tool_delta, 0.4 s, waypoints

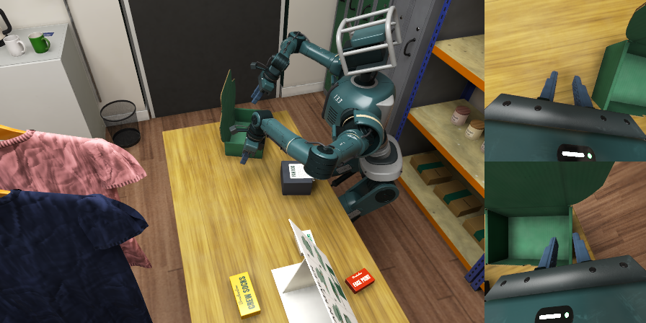R 38 941 1361, -51 86 0, -4 -2 100, 30. L -10 982 1020, -32 95 5, 16 0 99, 30. Base. Camera 1884, -1 70 71, 100 2 0

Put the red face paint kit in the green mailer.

R500499499500500501500 L499499500500500500500 B473530587
